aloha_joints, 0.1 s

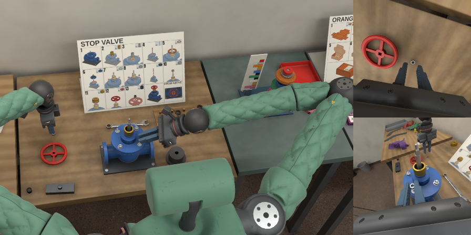R joints 108 56 -116 141 -116 17 26, 539 -19 952, 21 84 -50, 97 -24 0, 12. L joints 111 51 -123 108 -80 67 -42, 747 280 832, 0 -7 -100, 100 -6 0, 25. Torso joints 552. Base. Camera -459 309 2437, 56 -25 -79, -29 -95 10
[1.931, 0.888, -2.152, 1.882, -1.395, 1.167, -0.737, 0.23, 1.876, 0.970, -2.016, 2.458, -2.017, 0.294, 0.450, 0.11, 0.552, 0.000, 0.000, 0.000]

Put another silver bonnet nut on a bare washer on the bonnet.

[1.931, 0.888, -2.152, 1.882, -1.395, 1.167, -0.737, 0.23, 1.871, 0.970, -2.013, 2.458, -2.022, 0.296, 0.453, 0.00, 0.552, 0.000, 0.000, 0.000]
